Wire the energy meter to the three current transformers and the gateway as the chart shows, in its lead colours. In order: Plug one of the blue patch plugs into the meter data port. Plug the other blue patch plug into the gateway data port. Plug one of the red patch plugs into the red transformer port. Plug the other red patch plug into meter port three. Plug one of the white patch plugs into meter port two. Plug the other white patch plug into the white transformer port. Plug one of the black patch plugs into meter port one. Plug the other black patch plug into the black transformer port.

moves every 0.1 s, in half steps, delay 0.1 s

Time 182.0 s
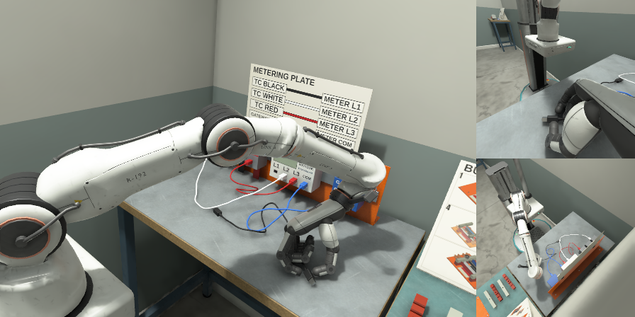C525 R555651408502587452401507509010t525544655i525589657m509561605r486557593l469555584e498561400

hold
Rt500501500
hold
Rt500505500i501495500
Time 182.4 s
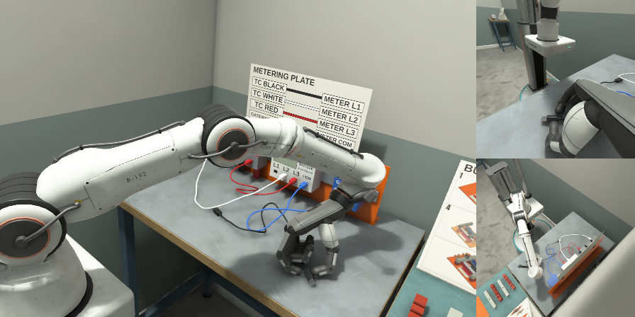C525 R555651408502588452401507509010t525544655i525589657m509561605r486557593l469555584e498561400

R501498498t499500500
Ri500494500
R501500498t500498500i500494500
R500500500t501500499i500499499
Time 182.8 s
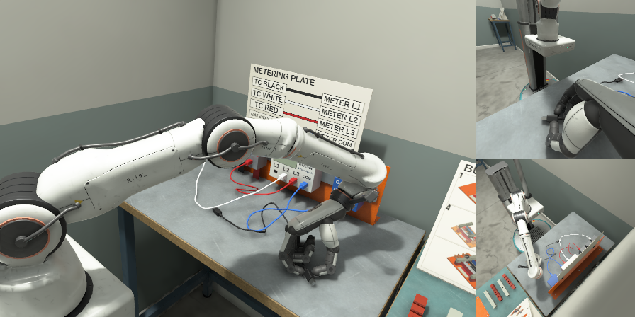C525 R555651408502588452401507509007t524545655i525584657m509561605r486557593l469555584e498561400

R502500501t501504499i501498498m500500498r500500498l501500498
Ri500498498m500500496r500500496l501501496
R501498498m500500495
Rm500500496r499501496l500501497
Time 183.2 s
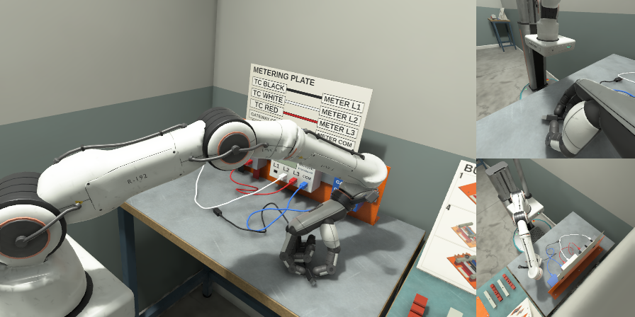C525 R556651408502588452401507509005t525546654i526583656m509561602r486557590l470556582e499563400

Rm500500496l500501497
Rm500501497r500501497
Rr500501498
hold
hold
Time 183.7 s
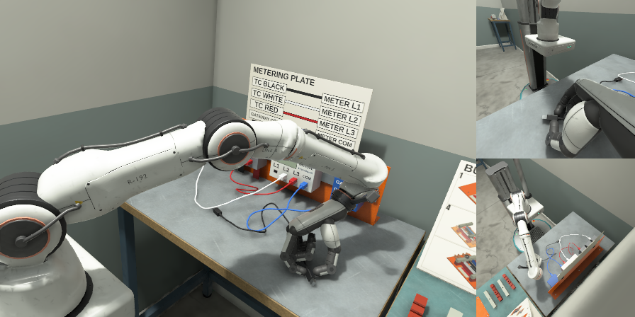C525 R556651408502588452401507509004t525547654i526583656m509562597r486558586l470557578e499563400

R496496499
R494492498t499501500i500501500m500500503r500500503l500499502
R491490499t499499500i499503500r500501504l501498504
R489492498499500497500i499505500m499502505r500501505l501498504
R488496497t500498500m499500503r500500503l501499504
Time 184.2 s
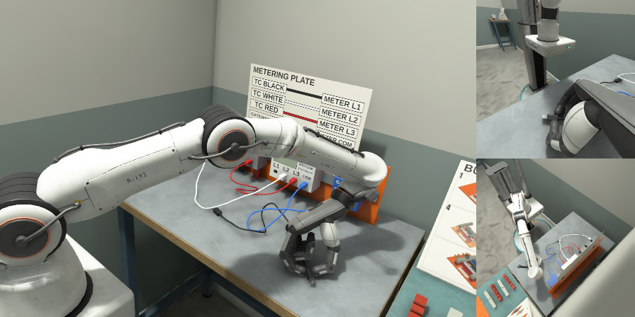C525 R555650408502588452401507509005t524547654i525584656m509562599r486558589l469556580e498561400

R489498498t500499500m500500503r500499502
R491500499501500498500m500500502r500499502l500500502
R494500498m500500502
Rm500499502r500499502
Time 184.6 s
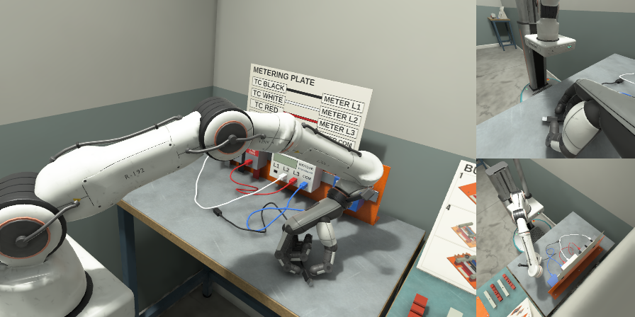C525 R553650407504587452401509509009t524545654i525588656m509563603r486558593l470555584e497557400

R498500499
Rm500499501
hold
hold
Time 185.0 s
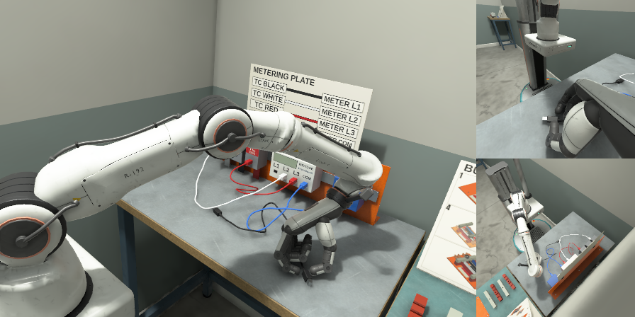C525 R553650407504587452401509509008t524545654i525588656m509562605r486557594l470555585e497557399

R497494501
R496490499501500503500
R492490497
R488494497499500502500
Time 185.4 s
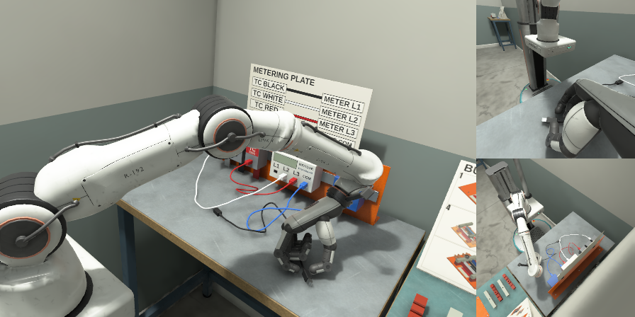C525 R553649407503588452401508509008t524545654i525588656m509561605r486557594l470555585e497557399

R488498497499500502500
R489500498
R492500497
R496500499
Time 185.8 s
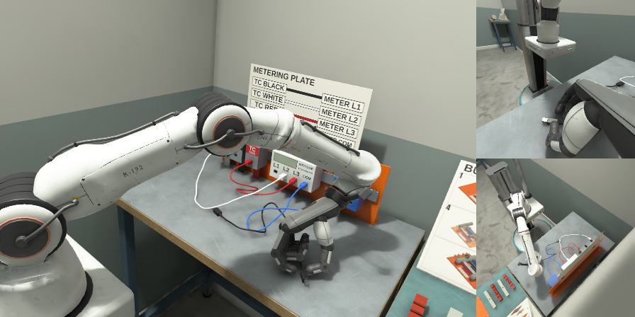C525 R551649407502587452401507509008t524545655i525588656m509561605r486557594l470555585e496555399

hold
hold
hold
R498494499
R498490499499500502500
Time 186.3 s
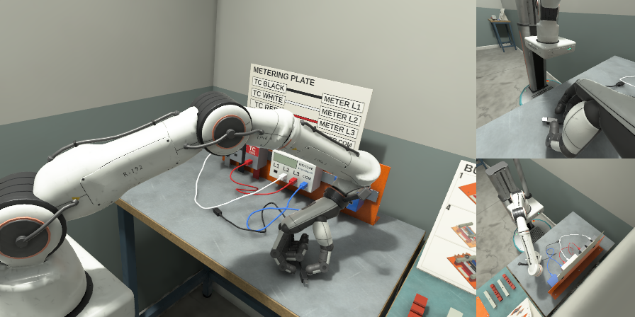C525 R551649407502587452401507509008t524545655i525588656m509561605r486557594l470555585e496555399

R494490498
R488494497
R488496497
R489500498501500503500
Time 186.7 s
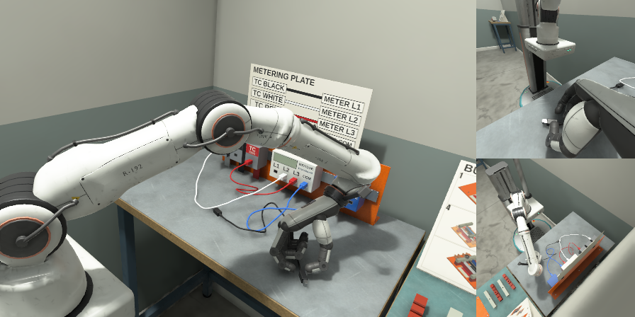C525 R550648407501587451401506509008t524545655i525588656m509561605r486557594l470555585e495554399

R491502499
R496504499
R498504499
R498504499
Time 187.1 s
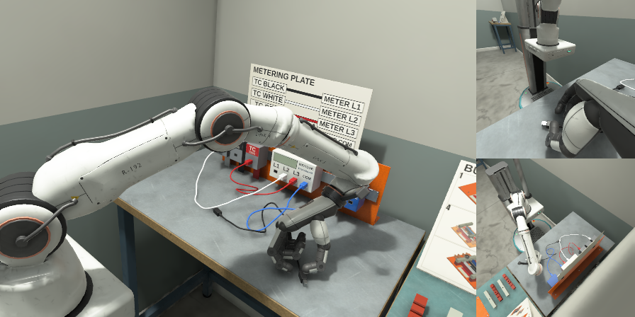C525 R549648407500587451401505509008t525546654i525588656m509561605r486557594l470555585e495553399

R497504498
Rt499499501
Rt499499502
hold
Rt498499502
R501502498
R503500499
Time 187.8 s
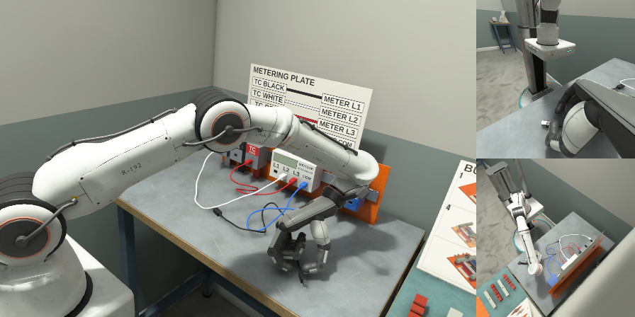C525 R549648407500587451401506509007t525546654i525588656m509561605r486557594l470555585e495553399

R506500499498500499500t498498502
R507500500499500497500
R507502500t498497502
R509502501502500497500t498497502
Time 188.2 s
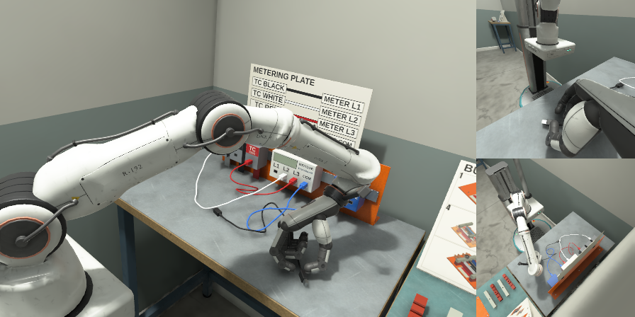C525 R550648407501587451401507509007t525547655i525588656m509561605r486557594l470555585e496555399

R510504499
R508506498499500497500
hold
R500498500t501501499
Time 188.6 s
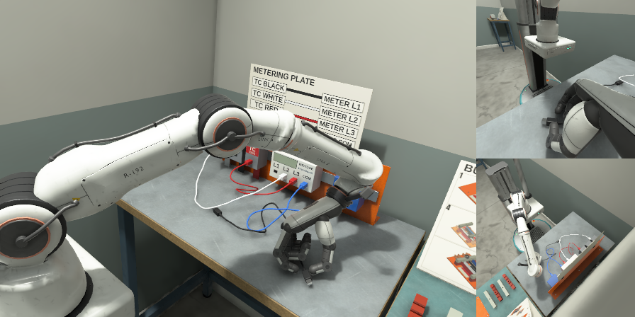C525 R553649407503587451401508510010t523544656i525588656m509561605r486557594l470555585e496556399

hold
Rt501502498
hold
hold
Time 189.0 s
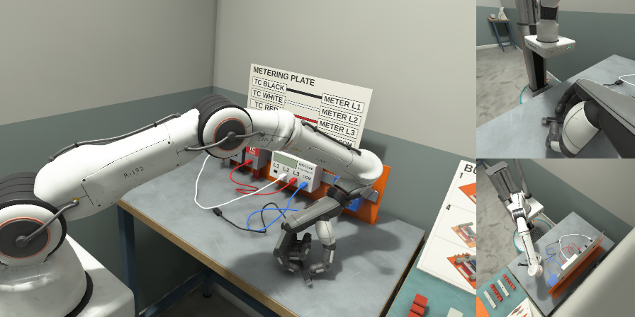C525 R553649407503587451401508510008t524545655i525588656m509561605r486557594l470555585e496556399

R503500499501500498500t500502500i500497500
R508502503502500497500t501504500i501495500
R509502501501500496500
R506502502t500504500i500495500
